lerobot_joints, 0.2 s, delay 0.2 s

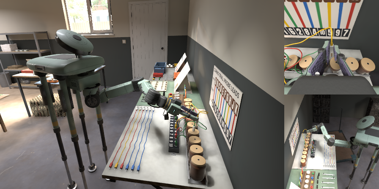R joints -38 106 85 89 -44 -79 -78, 967 9 1052, 82 35 -45, 39 -92 0, 11. Torso joints 601. Base. Camera 1137 -780 1501, -49 79 -38, 86 51 -3
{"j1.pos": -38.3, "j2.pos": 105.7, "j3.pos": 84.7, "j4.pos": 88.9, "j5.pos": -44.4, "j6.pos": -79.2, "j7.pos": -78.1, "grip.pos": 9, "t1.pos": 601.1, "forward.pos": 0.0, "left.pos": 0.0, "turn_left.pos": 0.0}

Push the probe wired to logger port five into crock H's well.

{"j1.pos": -34.1, "j2.pos": 102.5, "j3.pos": 90.1, "j4.pos": 89.6, "j5.pos": -37.1, "j6.pos": -81.6, "j7.pos": -86.3, "grip.pos": 0, "t1.pos": 601.6, "forward.pos": -0.1, "left.pos": 0.0, "turn_left.pos": 0.0}
